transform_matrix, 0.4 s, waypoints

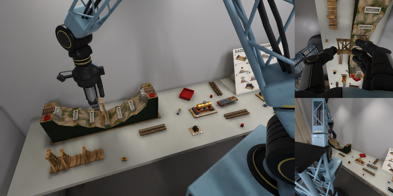R 654 293 275, -1 1 -100, 95 -32 -1, 44, tips 0 -33 177, 30 42 178, 0 34 177, -30 41 178. Camera 81 401 731, 64 -42 -65, -57 -82 -4
matrix: 0.323 0.946 -0.007 0.654 0.946 -0.323 0.006 0.293 0.004 -0.008 -1.000 0.275; gripper: 0.044; thumb: 0.000 -0.033 0.177; index: 0.030 0.042 0.178; middle: 0.000 0.034 0.177; ring: -0.030 0.041 0.178

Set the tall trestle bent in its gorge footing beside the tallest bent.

matrix: 0.314 0.950 -0.005 0.712 0.950 -0.314 0.001 0.215 0.000 -0.005 -1.000 0.281; gripper: 0.029; thumb: 0.000 -0.029 0.176; middle: 0.000 0.029 0.176; ring: -0.030 0.042 0.178
